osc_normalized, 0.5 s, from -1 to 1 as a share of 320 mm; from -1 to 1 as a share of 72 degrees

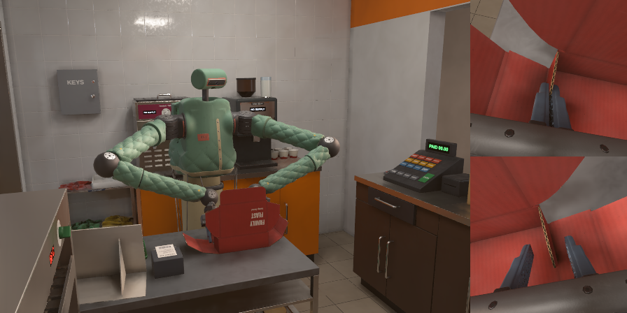R 689 -124 49, 62 -2 -79, -4 -100 0, 46. L 697 115 52, 62 -3 -78, -4 -100 0, 2. Base. Camera 2336 -551 775, -93 30 -19, 31 95 -2

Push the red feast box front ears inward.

[-0.275, -0.008, 0.082, -0.003, -0.009, 0.000, 0.16, -0.001, -0.001, 0.001, 0.000, 0.000, 0.000, 1.00, 0.000, 0.000, 0.000]
